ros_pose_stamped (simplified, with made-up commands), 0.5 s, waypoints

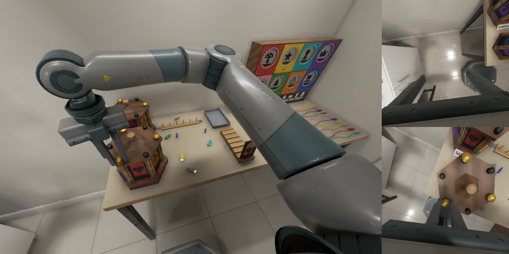R 430 126 175, 0 0 -100, 26 -97 0, 24. L 457 536 295, 0 0 -100, 0 -100 0, 128. Base. Head -16 42. Camera 134 -20 527, 71 -21 -67, -27 -96 0
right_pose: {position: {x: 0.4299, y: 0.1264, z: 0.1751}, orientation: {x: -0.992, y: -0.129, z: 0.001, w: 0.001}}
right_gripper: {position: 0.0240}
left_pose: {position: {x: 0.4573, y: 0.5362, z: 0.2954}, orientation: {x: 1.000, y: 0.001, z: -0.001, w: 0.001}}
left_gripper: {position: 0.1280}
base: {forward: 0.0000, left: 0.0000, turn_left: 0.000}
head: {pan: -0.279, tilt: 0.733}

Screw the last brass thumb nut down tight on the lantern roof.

right_pose: {position: {x: 0.4304, y: 0.1257, z: 0.1721}, orientation: {x: -0.874, y: 0.486, z: 0.001, w: 0.001}}
right_gripper: {position: 0.0000}
left_pose: {position: {x: 0.4578, y: 0.5364, z: 0.2953}, orientation: {x: 1.000, y: 0.001, z: 0.000, w: 0.000}}
